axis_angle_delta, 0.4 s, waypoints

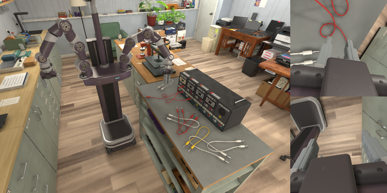R 150 -435 240, 0 0 -100, 0 -100 0, 94. L 341 475 146, 37 -24 -90, 32 -87 37, 30. Base. Camera 1335 -154 889, -73 31 -62, 39 92 0

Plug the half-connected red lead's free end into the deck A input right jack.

right position: 0.0 0.0 0.0
left position: -0.4 -3.2 0.0; rotation: 0.15 0.01 -0.99 25.5
base: 0.0 0.0 0.0
